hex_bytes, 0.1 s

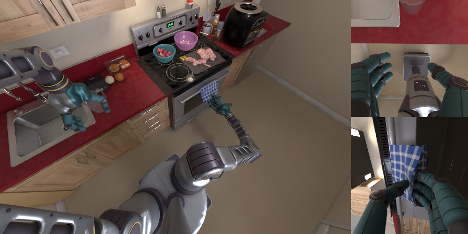R 385 1031 821, -59 -17 79, -11 98 14, 5, tips 0 -15 231, 37 11 234, 0 18 235, -37 13 234. L -465 605 347, -2 100 -1, 80 2 60, 120, tips 0 76 232, 37 -73 234, 0 -73 235, -37 -73 234. Camera 1746, 0 87 49, 100 0 0

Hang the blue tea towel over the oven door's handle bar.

8048237F87FC8197FEC4A8007C18058007EA7FE80089D809800800800800800800800800800669800800800800800800800800800800800800
